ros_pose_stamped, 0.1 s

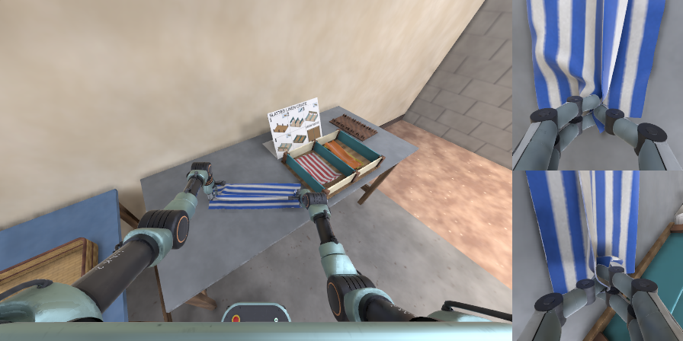R 628 -229 43, 60 1 -80, 80 0 60, 0, tips 0 1 142, 12 4 148, -12 -2 145. L 643 226 44, 14 -1 -99, -99 1 -14, 0, tips 0 4 143, 12 -6 145, -12 -6 146. Base. Head 0 48. Camera 131 0 808, 67 0 -74, 0 -100 0
right_pose: {position: {x: 0.6279, y: -0.2292, z: 0.0435}, orientation: {x: 0.671, y: 0.671, z: 0.228, w: 0.220}}
right_gripper: {position: 0.0000}
right_thumb: {thumb_x: 0.0000, thumb_y: 0.0013, thumb_z: 0.1421}
right_index: {index_x: 0.0115, index_y: 0.0036, index_z: 0.1475}
right_middle: {middle_x: -0.0115, middle_y: -0.0016, middle_z: 0.1454}
left_pose: {position: {x: 0.6428, y: 0.2260, z: 0.0442}, orientation: {x: -0.703, y: 0.708, z: -0.051, w: 0.047}}
left_gripper: {position: 0.0000}
left_thumb: {thumb_x: 0.0000, thumb_y: 0.0042, thumb_z: 0.1426}
left_index: {index_x: 0.0115, index_y: -0.0059, index_z: 0.1446}
left_middle: {middle_x: -0.0115, middle_y: -0.0062, middle_z: 0.1457}
base: {forward: 0.0000, left: 0.0000, turn_left: 0.000}
head: {pan: -0.001, tilt: 0.838}

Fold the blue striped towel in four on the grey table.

right_pose: {position: {x: 0.6289, y: -0.2306, z: 0.0444}, orientation: {x: 0.671, y: 0.671, z: 0.228, w: 0.220}}
right_thumb: {thumb_x: 0.0000, thumb_y: 0.0221, thumb_z: 0.1268}
right_index: {index_x: 0.0115, index_y: -0.0218, index_z: 0.1323}
right_middle: {middle_x: -0.0115, middle_y: -0.0196, middle_z: 0.1338}
left_pose: {position: {x: 0.6439, y: 0.2289, z: 0.0457}, orientation: {x: -0.704, y: 0.706, z: -0.050, w: 0.048}}
left_thumb: {thumb_x: 0.0000, thumb_y: -0.0178, thumb_z: 0.1287}
left_index: {index_x: 0.0115, index_y: 0.0121, index_z: 0.1354}
left_middle: {middle_x: -0.0115, middle_y: 0.0142, middle_z: 0.1347}
base: {forward: 0.0001, left: -0.0002, turn_left: 0.000}
